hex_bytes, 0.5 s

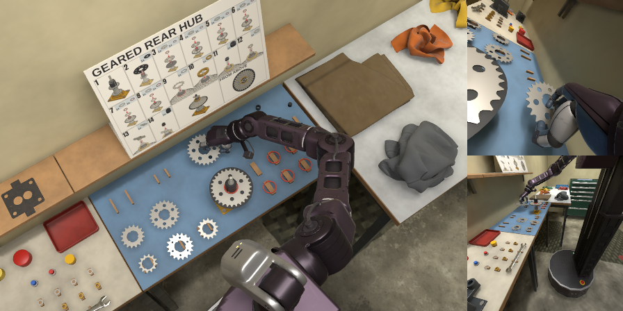R -65 1391 623, -12 99 -2, -99 -12 8, 16, tips 14 20 91, 14 59 92, 5 38 53, -9 35 47, -18 35 43. Base. Camera 2256, -1 92 40, 100 1 0

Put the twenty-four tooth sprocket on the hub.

9E57422DD6498AB5F3FC9800800800800800800800800800800800800800800800800800800
